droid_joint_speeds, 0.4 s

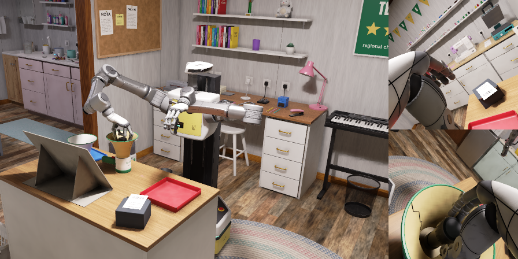R joints 115 55 -123 81 -12 65 86, 616 -113 180, 0 0 -100, -30 95 0, 49, tips 13 18 134, 26 84 136, 7 84 136, -11 44 71. L joints 90 69 -66 136 41 -96 94, 624 189 298, 49 9 -87, -85 -15 -50, 93, tips 10 3 134, 25 -106 136, 7 -105 135, -11 -107 131. Torso joints 530. Base. Camera 2044 1039 881, -84 -43 -33, -46 88 3

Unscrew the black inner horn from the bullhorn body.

[-0.01, -0.01, 0.00, -0.01, 0.00, 0.00, 0.00, 0.79, 0.003, 0.021, 0.000, 0.000, -0.024, 0.002, 0.000, -0.028, 0.000, 0.000, 0.000, 0.000, 0.00, 0.00, 0.00, 0.00, 0.00, 0.00, 0.00, 0.10, 0.000, 0.000, 0.000, 0.000, 0.000, 0.000, 0.000, 0.000, 0.000, 0.000, 0.000, 0.000, 0.000, 0.000, 0.000, 0.000]
